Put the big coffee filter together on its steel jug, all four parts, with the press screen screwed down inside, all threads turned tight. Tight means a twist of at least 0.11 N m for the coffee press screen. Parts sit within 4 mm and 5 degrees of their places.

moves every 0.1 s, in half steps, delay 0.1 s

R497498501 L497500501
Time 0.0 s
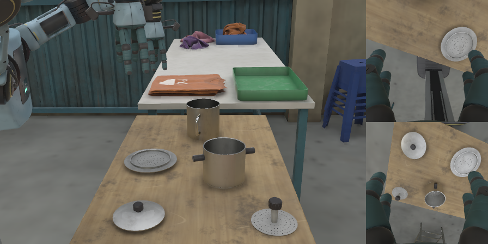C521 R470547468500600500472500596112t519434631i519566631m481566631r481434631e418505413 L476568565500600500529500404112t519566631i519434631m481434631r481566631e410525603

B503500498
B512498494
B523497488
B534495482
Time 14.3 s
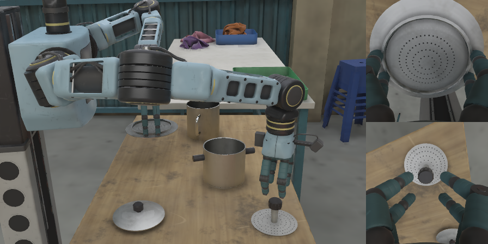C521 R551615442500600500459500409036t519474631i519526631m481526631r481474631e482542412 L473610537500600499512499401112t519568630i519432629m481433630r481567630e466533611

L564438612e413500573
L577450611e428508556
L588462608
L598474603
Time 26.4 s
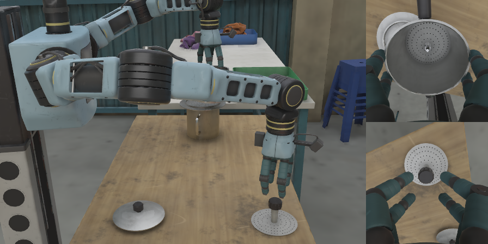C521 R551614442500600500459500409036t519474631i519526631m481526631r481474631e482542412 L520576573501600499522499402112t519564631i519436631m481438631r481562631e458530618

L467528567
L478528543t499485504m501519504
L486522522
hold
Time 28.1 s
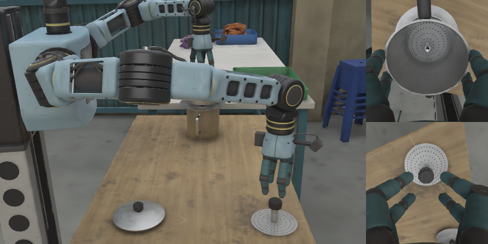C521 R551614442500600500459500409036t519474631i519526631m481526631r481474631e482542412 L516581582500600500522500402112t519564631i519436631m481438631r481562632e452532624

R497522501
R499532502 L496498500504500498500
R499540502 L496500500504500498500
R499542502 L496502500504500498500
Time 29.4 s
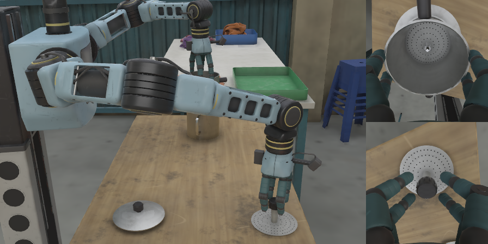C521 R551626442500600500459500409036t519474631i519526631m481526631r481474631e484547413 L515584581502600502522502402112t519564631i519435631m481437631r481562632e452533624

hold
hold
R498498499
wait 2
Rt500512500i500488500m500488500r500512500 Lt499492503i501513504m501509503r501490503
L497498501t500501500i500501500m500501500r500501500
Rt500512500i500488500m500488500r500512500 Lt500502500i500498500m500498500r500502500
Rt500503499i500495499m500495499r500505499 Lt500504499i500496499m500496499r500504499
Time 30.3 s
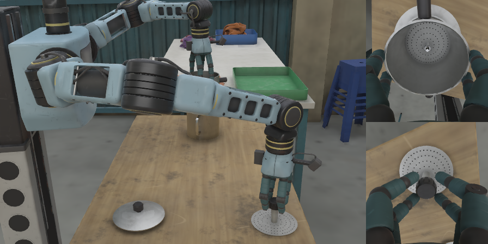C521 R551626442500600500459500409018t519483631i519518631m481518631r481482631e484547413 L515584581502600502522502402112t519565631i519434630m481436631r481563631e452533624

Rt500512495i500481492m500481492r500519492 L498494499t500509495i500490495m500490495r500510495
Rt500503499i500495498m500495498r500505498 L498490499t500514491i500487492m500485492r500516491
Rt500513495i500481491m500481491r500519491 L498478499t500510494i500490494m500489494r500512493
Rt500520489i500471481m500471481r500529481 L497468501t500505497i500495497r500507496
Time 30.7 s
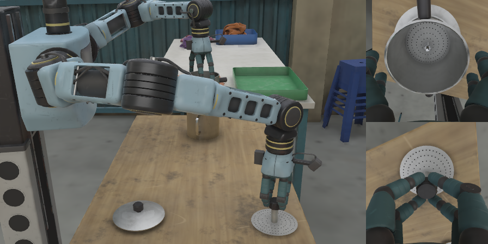C521 R551626442500600500459500409003t519490629i519509629m481509629r481491629e484547413 L515583581502600502522502402112t519578624i519423624m481424625r481576625e452533624

Rt500524485i500465474m500466474r500535474 L497458501
Rt499521487i500468477m500469477r500533476 L497452501
Rt499517491i500472481m500473481r500530480 L497456501
Rt499515492i500473482m500475483r500528481 L497464501
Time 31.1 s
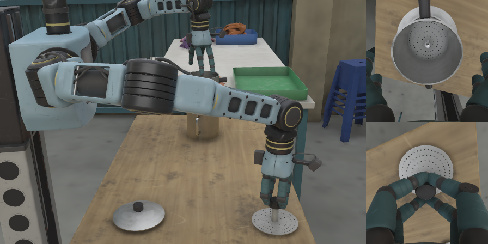C521 R551626442500600500459500409000t520495627i519506628m481504627r481493628e484547413 L515576581502600502522502402112t519579623i519421624m481422624r481578624e451531623

R499492502i500474483m500476484r500527482
R499484502t498514493i500475485m500477486r500526484
R499472502t498513494i500477486m500478487r500524486
R497464501t498512494i500478487m500479488r500523487
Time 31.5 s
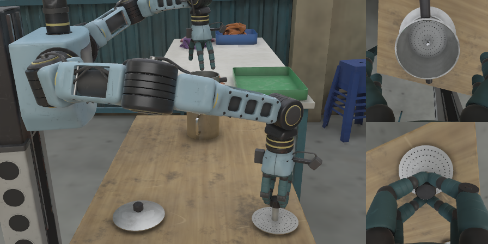C521 R551625442500600500459500409000t520495628i519506628m481505628r481493628e484547413 L515573581502600502522502402112t519579623i519421624m481422624r481578624e452530623

R497462501t499511494i500479488m500481488r500522487 L497498501
R498464499t499510495i500481490m500483490r500520489
R498476499t499508497i500484492m500485492r500518491
Rt498507497i500485493m500487493r500516492
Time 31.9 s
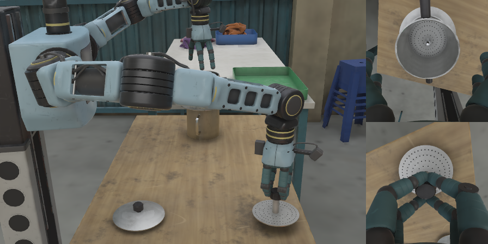C521 R551619442500600500459500409000t520494628i519506629m481505628r481492629e483544412 L515573581502600502522502402112t519579623i519421624m481422624r481578624e452530623

Ri500486493m500488494r500515493
Rt498506498i500487494m500489495r500514494
Rt499505498i500489495m500491496r500512495
Rt499504498i500491496m500492496r500511495
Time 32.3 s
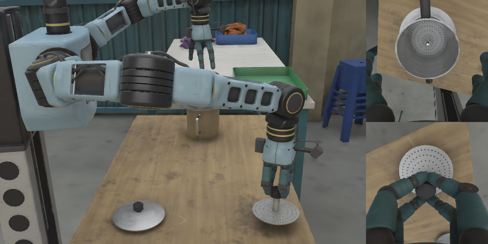C521 R551618442500600500459500409000t520494629i519507629m481506629r481492630e483544412 L515573581502600502522502402112t519579623i519421624m481422624r481578624e452530623

Rt499503499i500493497m500494497r500509496 B500502499
Rt498502500i500495498m500496499r500507498 B499509498
Rt498501500i500496499m500497499r500506498 B497518496
Rt498500500m500498499r500505498 B495528493
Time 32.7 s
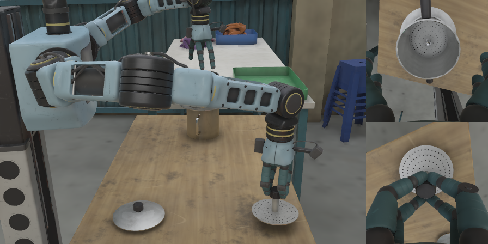C521 R550619444500600500458500409000t520494629i519508630m481506630r481491630e481544415 L515573583501600503521502402112t519579623i519421624m481422624r481578624e451530626

Ri500497499m500499499r500504498 B494537491
Rt499499501i500499500m500499500r500502499 B492546489
Rt499498501m500500501 B491553487
Ri500501500m500501501r500501500 B491558486
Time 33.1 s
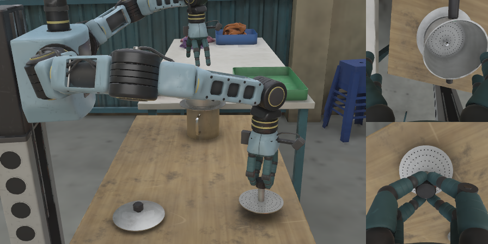C521 R543618458500600500456500410000t520493630i519508630m481507630r481491630e473544431 L512573599502600502518502402112t519579623i519421624m481422624r481578624e450530643

Rr500501500 B491563485
Ri500501500m500502500 B490567484
B489569483
Rt499498501r500501500 B489569483
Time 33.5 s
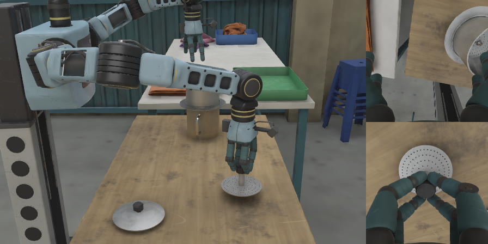C521 R533619479500600500451500413000t520493630i519508630m481508630r481491631e462544455 L509573621502600502514502401112t519579623i519421624m481422624r481578624e449530668

B489569483
Rr500501500 B490567483
Rr500501500 B490563484
B491558486
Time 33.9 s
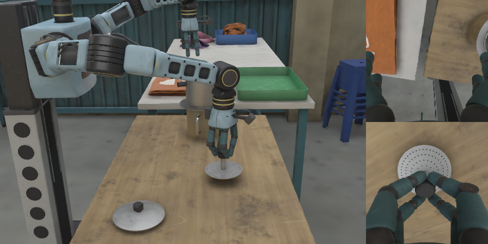C521 R525618498500600500448500415001t520492630i519509630m481509630r481490631e454544474 L507573641502600502509502400112t519579623i519421624m481422624r481578624e449530687

B492553487
Rr500501499 B493546489
B494537491
B495528493
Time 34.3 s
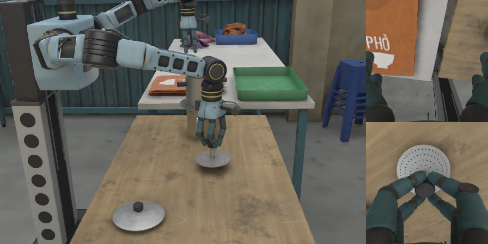C521 R518618517500600499444499417001t520492631i519509630m481509630r481489631e446544498 L506573660502600502505501400112t519579623i519421624m481422624r481578624e450530711

B497519495
B498509497
hold
hold
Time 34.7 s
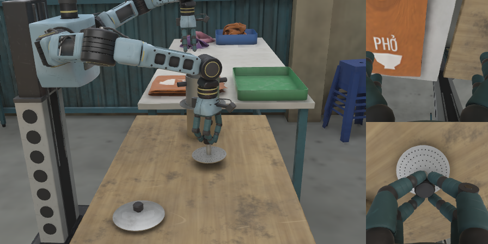C521 R517618520500600500444499417001t520491631i519509630m481509630r481489631e444544503 L506573664502600502504502400112t519579623i519421624m481422624r481578624e451530715

hold
hold
hold
R498486503500496500500
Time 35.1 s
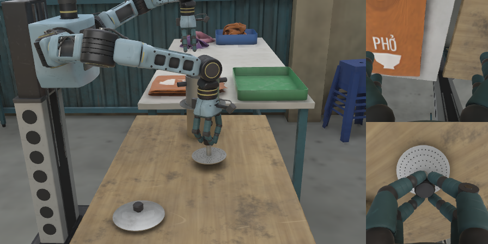C521 R517618519500600500444500417001t520491631i519509630m481509630r481489631e444544502 L506573663502600502504502400112t519579623i519421624m481422624r481578624e451530715

R497470505500492500500
R498446511500484500500
R497422519500476500500
R498398532500468500500
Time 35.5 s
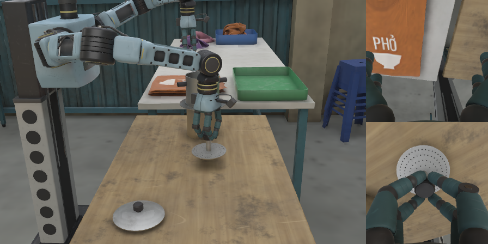C521 R517612521500600500450500414001t520491631i519509630m481509630r481489631e443542502 L506573663502600502504502400112t519579623i519421624m481422624r481578624e451530715

R498382544500462500500
R496376554500460500500
R498374563500458500500
R497378572500458500500
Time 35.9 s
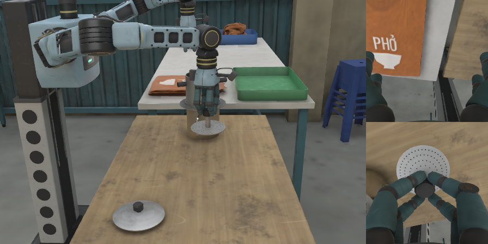C521 R517593529500600500469500405001t520491631i519509630m481509630r481489631e443536504 L506573663502600502504502400112t519579623i519421624m481422624r481578624e451530715

R497380579500458500500e520450543
R497386583500458500500
R496388588502458501500
R496394595502456501500
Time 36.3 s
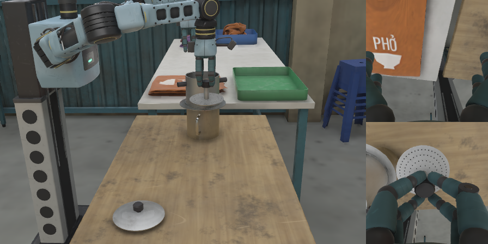C521 R517576540501600500490500401001t520491631i519509630m481509630r481489631e445530509 L506573663502600502504502400112t519579623i519421624m481422624r481578624e451530715

R496400599500456500500
R497408605500456500500
R497416609500458500500
R497436617500458500500
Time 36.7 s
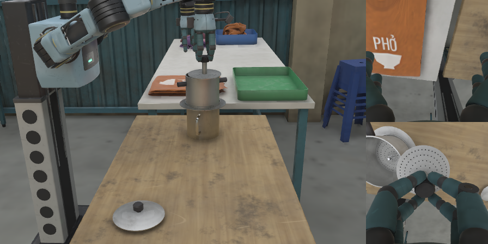C521 R517560556500600500514500401001t520491631i519509630m481509630r481489631e450523519 L506573663502600502504502400112t519579623i519421624m481422624r481578624e451530715

R496460618500458500500
R497492609500460500500
R496522595503462499500e520504553
R496546569503466499500
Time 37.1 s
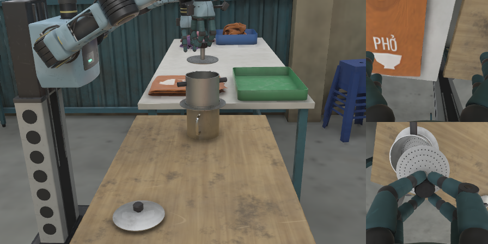C521 R516554574500600499537499407001t520491631i519509630m481509630r481489631e454520532 L506573663502600502504502400112t519579623i519421624m481422624r481578624e451530715

R497556546503472499500
R497550524501480498500
R495540511500486500500
hold
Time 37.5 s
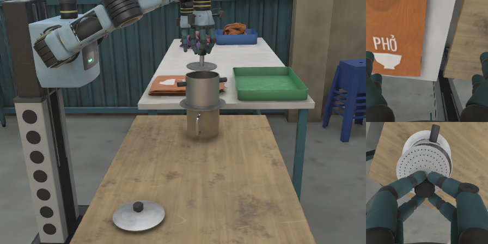C521 R516563582500600500550500413001t520491631i519509630m481509630r481489631e456522536 L506573663502600502504502400112t519579623i519421624m481422624r481578624e451530715

R497510501
hold
hold
hold
hold
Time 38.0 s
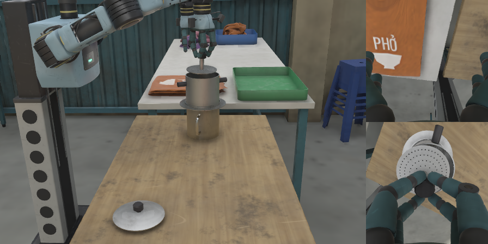C521 R516565583500600500552500415001t520491631i519509630m481509630r481489631e457523536 L506573663502600502504502400112t519579623i519421624m481422624r481578624e451530715

hold
R495498497
hold
R496498495
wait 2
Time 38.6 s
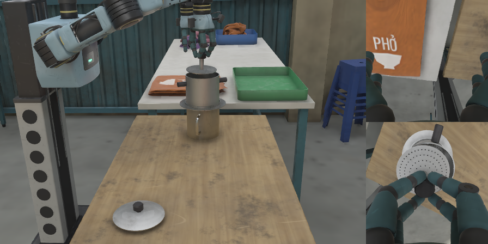C521 R516565582500600500552500415001t520491631i519509630m481509630r481489631e457523535 L506573663502600502504502400112t519579623i519421624m481422624r481578624e451530715

hold
R498504496
R497510493
R499524490
R499536490
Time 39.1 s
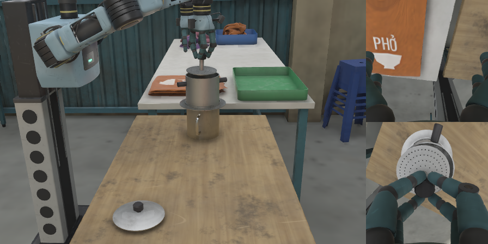C521 R516566582500600500552500415001t520491631i519509630m481509630r481489631e457523535 L506573663502600502504502400112t519579623i519421624m481422624r481578624e451530715

R499550490
R497560493
R498564496
R498560496
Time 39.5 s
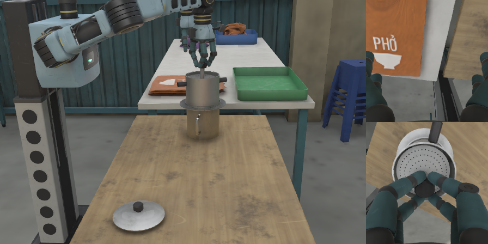C521 R517576580500600500552500415001t520491631i519509630m481509630r481489631e458527531 L506573663502600502504502400112t519579623i519421624m481422624r481578624e451530715

R497552498
R497544498
R496534500
R498526499
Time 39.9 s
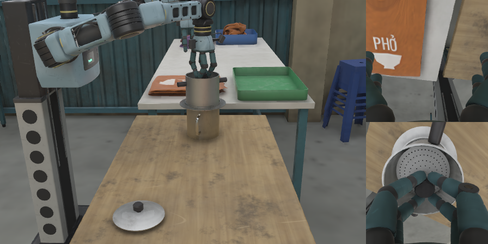C521 R516584580500600500552500415001t520491631i519509630m481509630r481489631e458531530 L506573663502600502504502400112t519579623i519421624m481422624r481578624e451530715

R498518499
R498512499
hold
hold
